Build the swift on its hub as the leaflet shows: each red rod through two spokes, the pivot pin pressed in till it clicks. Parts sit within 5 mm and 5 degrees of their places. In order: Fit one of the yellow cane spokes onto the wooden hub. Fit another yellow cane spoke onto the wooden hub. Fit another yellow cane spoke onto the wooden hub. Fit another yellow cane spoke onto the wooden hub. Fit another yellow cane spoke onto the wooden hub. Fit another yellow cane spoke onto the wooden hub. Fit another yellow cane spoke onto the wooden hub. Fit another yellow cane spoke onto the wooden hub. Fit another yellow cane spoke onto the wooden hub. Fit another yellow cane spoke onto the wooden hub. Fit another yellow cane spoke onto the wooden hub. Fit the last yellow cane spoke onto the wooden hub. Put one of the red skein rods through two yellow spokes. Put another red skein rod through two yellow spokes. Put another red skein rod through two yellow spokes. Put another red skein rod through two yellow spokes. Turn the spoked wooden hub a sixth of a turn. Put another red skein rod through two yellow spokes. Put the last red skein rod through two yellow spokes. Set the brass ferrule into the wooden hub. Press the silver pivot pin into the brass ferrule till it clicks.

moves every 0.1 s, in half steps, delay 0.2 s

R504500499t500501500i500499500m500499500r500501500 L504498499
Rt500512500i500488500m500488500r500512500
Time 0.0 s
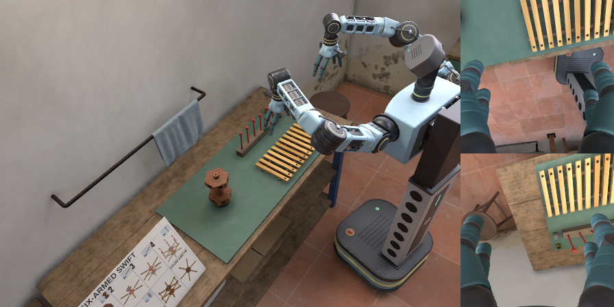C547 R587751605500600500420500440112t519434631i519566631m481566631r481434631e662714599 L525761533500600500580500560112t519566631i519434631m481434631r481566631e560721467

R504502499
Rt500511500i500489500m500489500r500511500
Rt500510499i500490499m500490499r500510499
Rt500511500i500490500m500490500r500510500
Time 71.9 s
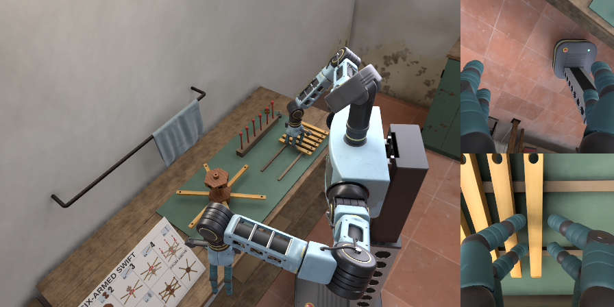C547 R547836574500600500435500424023t519480631i519519631m481520631r481481631e598724576 L473729363500600500518500598112t519566631i519434631m481434631r481566631e543689337

R496516492m500496500
R498510493t500505498i500493498m500493498r500507498
R499502494t500514494i500480491m500480492r500520491
R498484496t500520490i500471484m500472485r500529484
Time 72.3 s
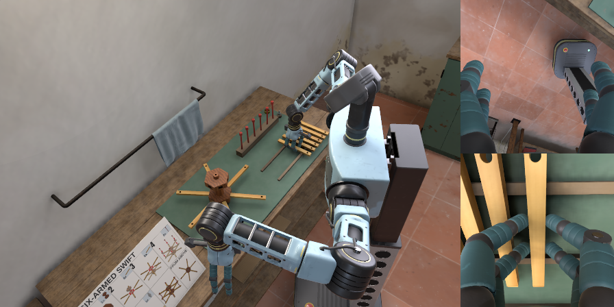C547 R546840573501600500435500424016t519484632i519516631m481516631r481484631e595726576 L473729363500600500518500598112t519566631i519434631m481434631r481566631e543689337

R497462495t500517492i500474486m500475487r500526486
R493438489502498501500i500475487m500476488r500524487
R489422478i500474486m500475487r500525487
R473422452500492500500t499517492i500473485m500474486r500526486
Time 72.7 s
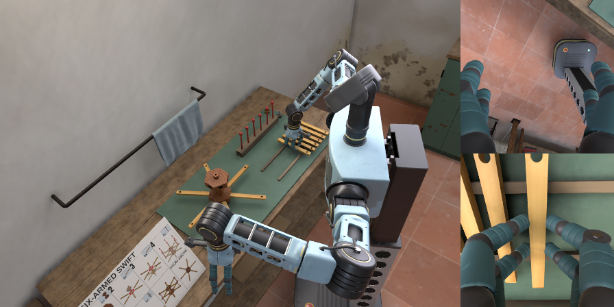C547 R545837572501600500435500424012t519486630i519514631m481514630r481486630e595726576 L472729363500600500518500598112t519566631i519434631m481434631r481566631e543689337

R454428423500486500500r500527485
R441436402500482500500
R436440393500480500500t500517492i500472485
R434442389500480500500m500473485
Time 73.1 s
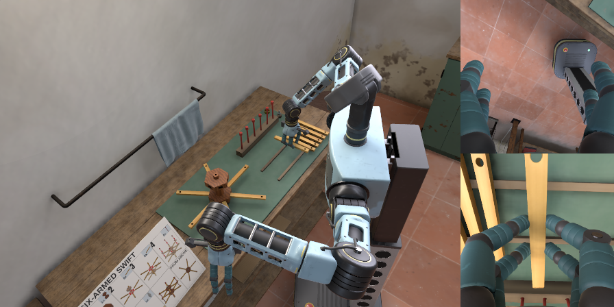C547 R540825564500600501439501421012t518486630i519514630m481515630r481487630e599722575 L473729363500600500518500598112t519566631i519434631m481434631r481566631e543689337

R435444387499480502500
R435446387499480502500
R433450386497480500500
R433456383498478499500
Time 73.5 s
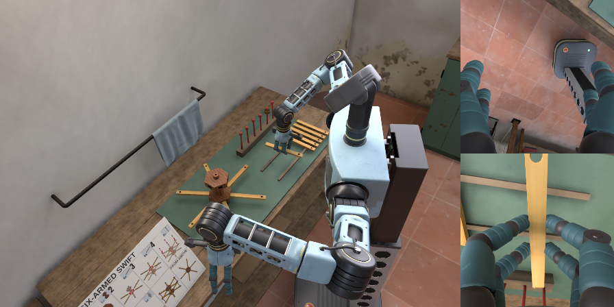C547 R529815546500600501449501414012t519486630i519514630m481514630r481486630e592727577 L472729363500600500518500598112t519566631i519434631m481434631r481566631e543689337

R432462382500478500500e379554486
R432468382500478500500e371550474
R430474380499478502500e367544460
R431480379499478502500e367542448
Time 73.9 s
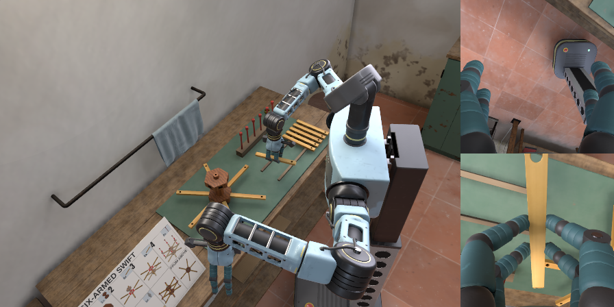C547 R517808526501600501460501409012t519486630i519514630m481514630r481486630e575736577 L473729363500600500518500598112t519566631i519434631m481434631r481566631e543689337

R429486379499478502500e370538435
R423490385499478502500e376532424
R418492399499478502500
R422496431499480502500
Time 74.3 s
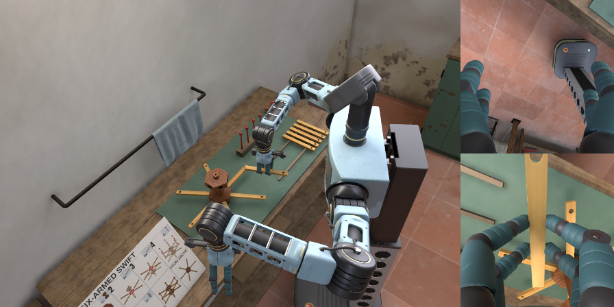C547 R505805506501600501471501404012t519486630i519514630m481514630r481486630e553743569 L473729363500600500518500598112t519566631i519434631m481434631r481566631e543689337

R434500464499482502500
R458502489
hold
hold
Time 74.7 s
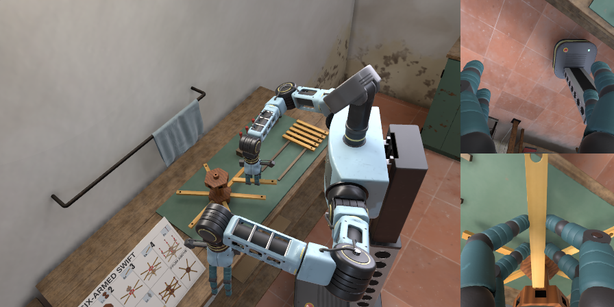C547 R493805495501600501482501402012t519486630i519514630m481514630r481486630e538746558 L472729362500600500518500598112t519566631i519434631m481434631r481566631e543689337

hold
hold
hold
hold
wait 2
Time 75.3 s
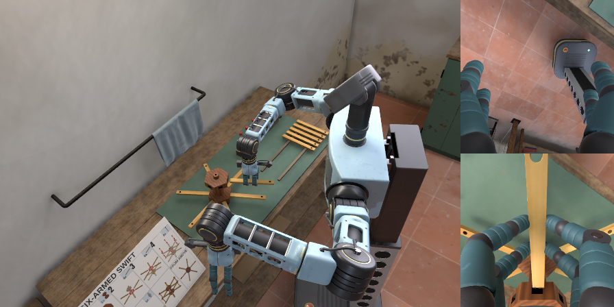C547 R491805495500600500484500401012t519486630i519514630m481514630r481486630e536746557 L472729362500600500518500598112t519566631i519434631m481434631r481566631e543689337

hold
R496498505
R489496507
R484496507
R482498506499502502500
R476498507
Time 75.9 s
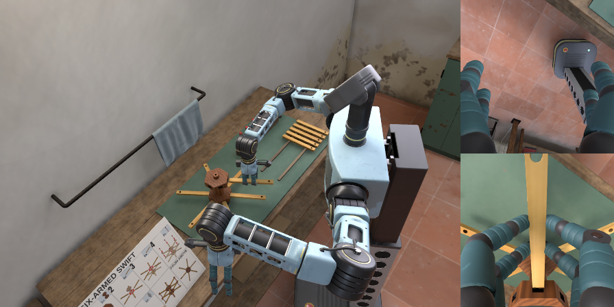C547 R490805496500600500484500401012t519486630i519514630m481514630r481486630e536746556 L473729362500600500518500598112t519566631i519434631m481434631r481566631e543689337

R469498506
R466498506
R468500507500500500500
R476500507
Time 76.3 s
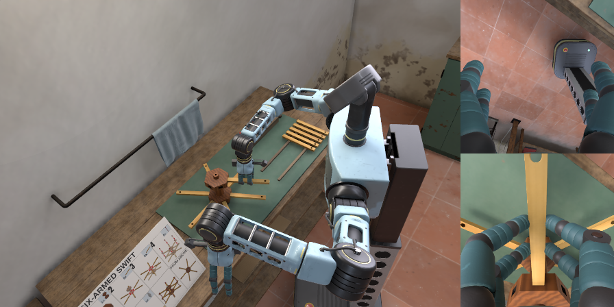C547 R485805496500600500483500401012t519486630i519514630m481514630r481487630e535746555 L473729362500600500518500598112t519566631i519434631m481434631r481566631e543689337

R486500504t500513495i500478489m500479490r500521490
Rt500504498i500492497m500492497r500507497
Rt500499500i500501500m500501500r500499500
Rt500497500i500503500m500503500r500497500
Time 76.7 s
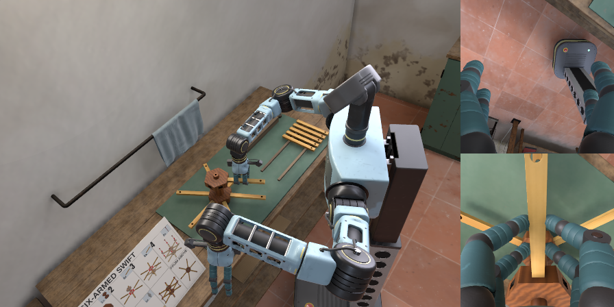C547 R481805497500600500483500401012t519486630i519514630m481515630r481486630e533746554 L472729362500600500518500598112t519566631i519434631m481434631r481566631e543689337

Rt500496500i500505500m500504500r500496500
Ri500503500m500503500
Ri500503500r500497500
Rt500498500m500502500r500497500
Ri500502500
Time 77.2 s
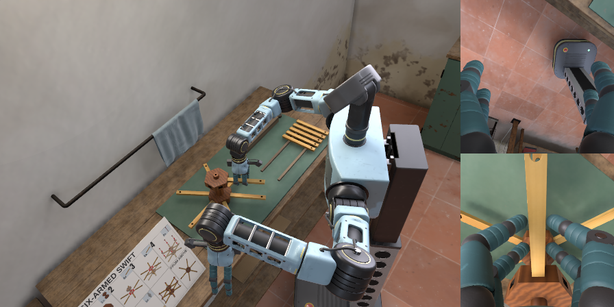C547 R481805497500600500483500401022t519481630i519519631m481519631r481482631e533746553 L472729362500600500518500598112t519566631i519434631m481434631r481566631e543689337

Rm500502500
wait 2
R502480501t500502500i500496499m500496499r500504499
R506462505t500510497i500484495m500484495r500516495
R522452526500504500500t500504499i500492498m500492498r500508498
R543454551500508500500t500512496i500481493m500481493r500519493
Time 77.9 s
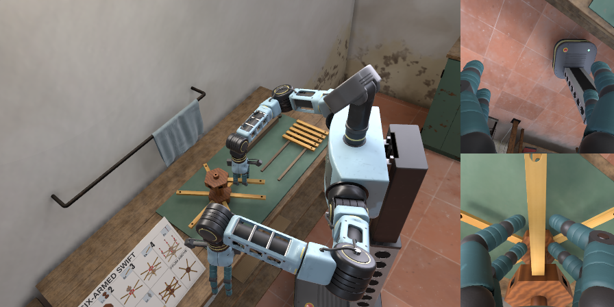C547 R481803497500600500483500401023t519481630i519519630m481519630r481481630e533746554 L472729362500600500518500598112t519566631i519434631m481434631r481566631e543689337

R566468577500514500500t500494502i500508503m500508503r500492503
R583484594500518500500
R593498605498520499500
R594508609500520497500t500497501e622472572
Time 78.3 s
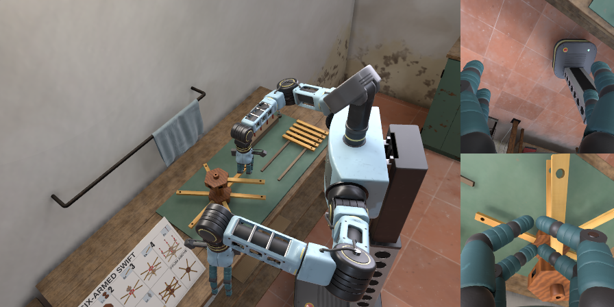C547 R488797506499600500478500402007t519486629i519509628m481510628r481490628e539743560 L472729362500600500518500598112t519566631i519434631m481434631r481566631e543689337

R594518609500520497500e627468560
R594526609501520498500e627460547
R594534606501520498500r500499500
R593536605501520498500
